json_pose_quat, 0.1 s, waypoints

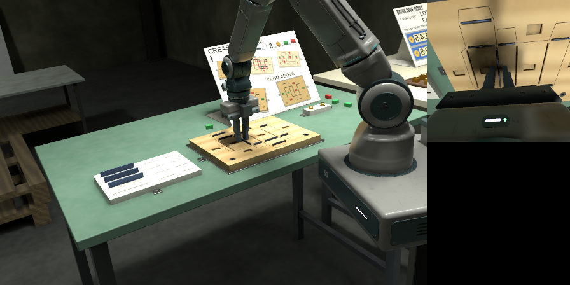R 337 -320 35, 0 -1 -100, -93 -36 0, 16. Base. Camera 554 857 517, -10 -92 -38, -98 15 -10
{"arm": {"position": [0.337, -0.320, 0.035], "rotation": [0.003, 0.823, -0.567, 0.002], "gripper": 0.016}, "base": [0.000, 0.000, 0.000]}

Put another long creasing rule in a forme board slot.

{"arm": {"rotation": [0.003, 0.824, -0.567, 0.003]}, "base": [0.000, 0.000, 0.001]}
